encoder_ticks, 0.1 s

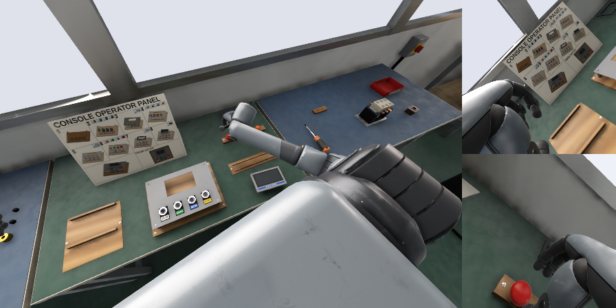R joints 5 41 -24 100 14 -57 44, 570 -327 85, 1 -1 -100, 98 -18 1, 52, tips 17 13 123, 27 81 125, 6 81 125, -13 40 67. L joints 49 129 -72 138 109 -21 -9, 420 393 291, 0 0 -100, -91 42 0, 19, tips 18 -21 108, 26 -70 109, 6 -44 75, -13 -40 67. Torso joints 824. Base. Head -33 57. Camera 109 -38 715, 45 -29 -84, -54 -84 0
2105,2515,1776,3181,2202,1394,2550,52,17,13,123,27,81,125,6,81,125,-13,40,67,2609,3520,1226,3614,3284,1804,1943,19,18,-21,108,26,-70,109,6,-44,75,-13,-40,67,824,0,0,2048,1676,2700

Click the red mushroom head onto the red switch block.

2109,2511,1773,3164,2196,1408,2550,52,17,13,123,27,81,125,6,82,125,-13,40,67,2610,3520,1225,3613,3285,1803,1942,19,18,-22,108,26,-70,109,6,-44,74,-13,-40,67,824,0,0,2048,1677,2700
